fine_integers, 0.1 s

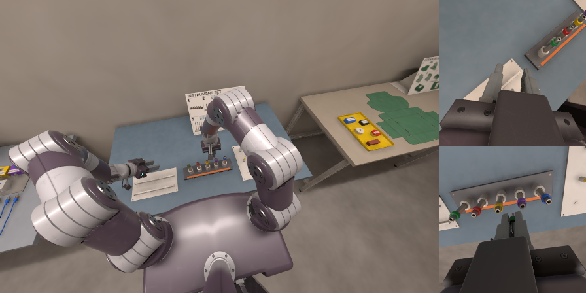R 417 -64 174, 0 -1 -100, 0 -100 1, 11. L 421 249 179, 43 -52 -74, -76 -65 1, 34. Base. Camera 11 -14 890, 53 -12 -84, -23 -97 0
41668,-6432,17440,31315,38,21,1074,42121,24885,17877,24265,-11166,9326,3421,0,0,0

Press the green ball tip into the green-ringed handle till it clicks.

41673,-984,17602,31430,55,7,0,42112,24900,17878,24262,-11172,9328,3421,6,-8,-2
